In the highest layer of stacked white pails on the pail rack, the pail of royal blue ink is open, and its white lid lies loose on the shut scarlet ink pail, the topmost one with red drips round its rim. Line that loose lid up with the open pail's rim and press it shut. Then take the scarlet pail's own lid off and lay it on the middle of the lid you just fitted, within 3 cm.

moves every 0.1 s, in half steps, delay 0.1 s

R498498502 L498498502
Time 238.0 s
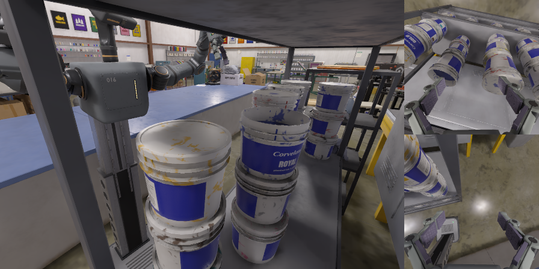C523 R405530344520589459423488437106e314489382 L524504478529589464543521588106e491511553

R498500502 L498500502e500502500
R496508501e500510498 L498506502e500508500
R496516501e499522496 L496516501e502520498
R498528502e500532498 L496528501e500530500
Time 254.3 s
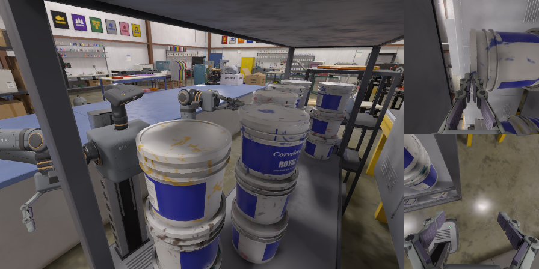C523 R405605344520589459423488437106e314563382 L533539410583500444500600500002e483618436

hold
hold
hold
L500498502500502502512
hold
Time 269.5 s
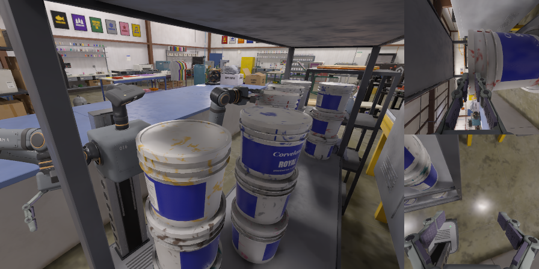C523 R406605344520589459423488437106e314564382 L567539468585505552496600497012e503614453

hold
hold
hold
hold
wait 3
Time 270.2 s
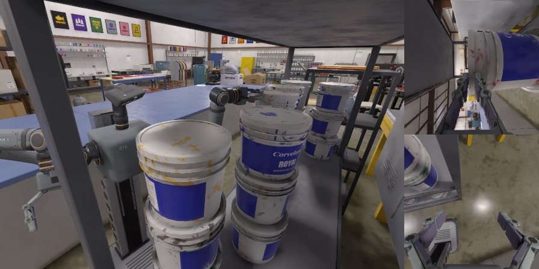C523 R406605344520589459423488437106e314564382 L567539468586505552497600496012e503614454

hold
L495486503
hold
hold
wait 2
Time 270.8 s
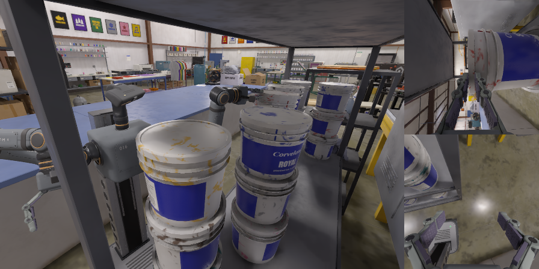C523 R406605344520589459423488437106e314564382 L567538469586505552496600496012e503614454

L494488501
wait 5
L493488503
hold
L493486503
hold
hold
L494488501
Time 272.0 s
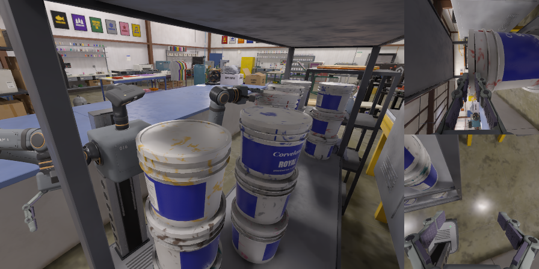C523 R406605344519589459423488437106e314564382 L567538469586505552496600496012e503613454

hold
L494488501
hold
hold
L494488501
hold
hold
L494486501
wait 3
